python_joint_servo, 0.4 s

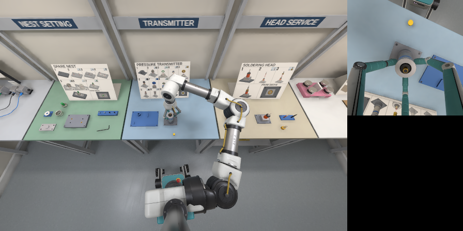R joints 105 30 -89 92 -82 94 167, 537 -34 965, 1 2 -100, 24 97 2, 46, tips 0 -28 199, 26 16 199, -26 15 199. Torso joints 275. Base. Camera 129 -14 1779, 44 -5 -90, -11 -99 0
arm.servo_j([1.836, 0.517, -1.551, 1.600, -1.435, 1.648, 2.907])
arm.gripper.move(0.046)
arm.move_thumb(0.000, -0.028, 0.199)
arm.move_index(0.026, 0.016, 0.199)
arm.move_middle(-0.026, 0.015, 0.199)
torso.move(0.275)
base.move(0.000, 0.000, 0.000)

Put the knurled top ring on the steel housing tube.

arm.servo_j([1.825, 0.515, -1.542, 1.594, -1.442, 1.649, 2.695])
arm.gripper.move(0.050)
arm.move_thumb(0.000, -0.031, 0.199)
arm.move_index(0.027, 0.016, 0.199)
arm.move_middle(-0.028, 0.016, 0.199)
